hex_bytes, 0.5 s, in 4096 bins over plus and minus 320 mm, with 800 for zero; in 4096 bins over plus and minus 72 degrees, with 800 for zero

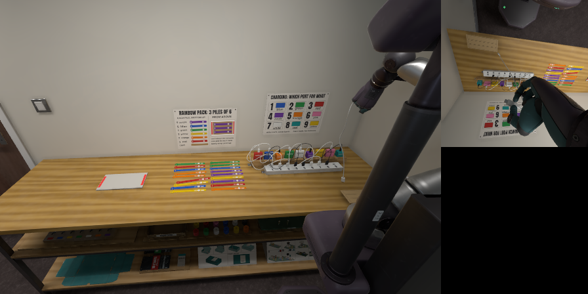R 599 284 828, 34 38 86, -37 90 -25, 2, tips 18 34 106, 19 58 108, 7 46 62, -10 43 55, -22 42 51. Base. Camera 823, 0 52 85, 100 0 0

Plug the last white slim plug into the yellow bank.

7FB8017FF800800800FFF80080080080080080080080080080080080080080080081F6B2800
